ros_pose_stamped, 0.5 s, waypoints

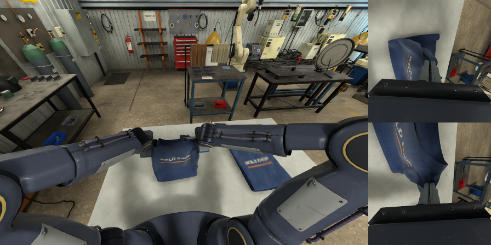R 446 -123 1096, 53 1 -85, 85 0 53, 3. L 446 117 1096, 53 0 -85, 85 0 53, 3. Base. Camera 54 -10 1608, 73 -7 -68, -10 -99 0
right_pose: {position: {x: 0.4461, y: -0.1230, z: 1.0956}, orientation: {x: 0.677, y: 0.681, z: 0.200, w: 0.194}}
right_gripper: {position: 0.0027}
left_pose: {position: {x: 0.4459, y: 0.1173, z: 1.0961}, orientation: {x: 0.678, y: 0.681, z: 0.197, w: 0.194}}
left_gripper: {position: 0.0034}
base: {forward: 0.0000, left: 0.0000, turn_left: 0.000}

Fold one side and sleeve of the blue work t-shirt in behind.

right_pose: {position: {x: 0.4774, y: -0.1214, z: 1.0960}, orientation: {x: 0.677, y: 0.681, z: 0.200, w: 0.195}}
right_gripper: {position: 0.0000}
left_pose: {position: {x: 0.4774, y: 0.1181, z: 1.0961}, orientation: {x: 0.678, y: 0.680, z: 0.197, w: 0.196}}
left_gripper: {position: 0.0000}
base: {forward: -0.0291, left: -0.0001, turn_left: 0.000}
